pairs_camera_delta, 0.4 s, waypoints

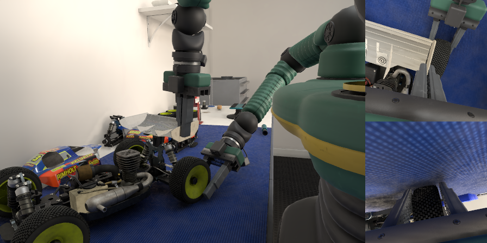R 43 177 663, -59 66 -47, 70 12 -70, 50. L 3 24 628, -4 97 26, 74 20 -64, 2. Base. Camera 327, -3 -98 -20

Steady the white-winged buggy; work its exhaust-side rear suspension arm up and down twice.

R: position x=-2 y=-7 z=-2 rotation rx=-0.8 ry=+0.1 rz=-0.3 grip=+1 | L: position x=+2 y=+1 z=+2 rotation rx=-0.1 ry=+0.4 rz=-0.3 grip=-2 | base forward=+0 left=+0 turn_left=+0.0
